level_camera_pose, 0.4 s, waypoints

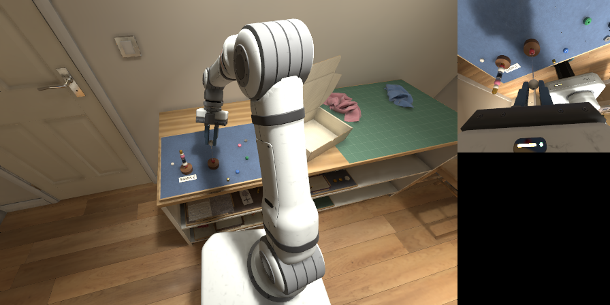R -69 499 466, -9 87 -49, 98 0 -18, 20. Camera 1456, 0 77 64, 100 0 0
R483625367491587451598500482020

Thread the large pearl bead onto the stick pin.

R483630366491587451598500482013
